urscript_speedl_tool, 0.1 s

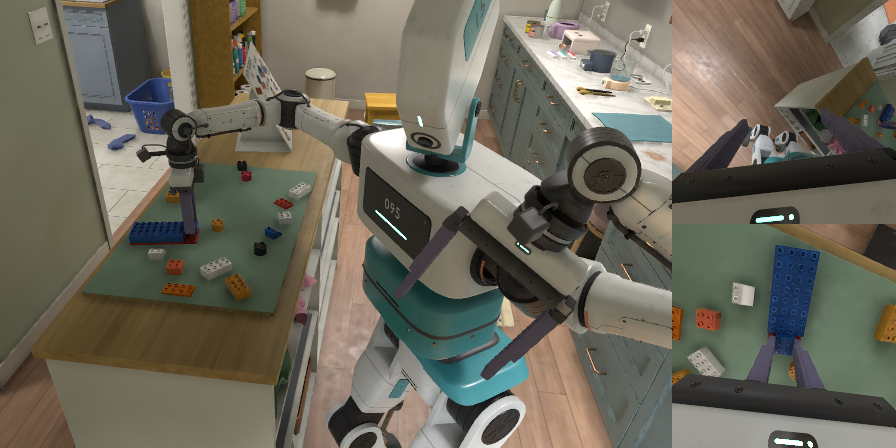R -328 720 1113, 1 100 0, -10 0 100, 30. L 156 448 483, -43 90 7, -73 -39 56, 128. Base. Camera 770, 2 53 84, 100 -4 0

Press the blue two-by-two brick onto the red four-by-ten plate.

speedl(in_tool([0.007, 0.008, 0.028, 0.00, 0.00, 0.00]), a=5) # right
rq_move(215) # right
speedl(in_tool([0.000, 0.000, 0.000, 0.00, 0.00, 0.00]), a=5) # left
rq_move(0) # left
set_base([0.000, 0.000, 0.00])
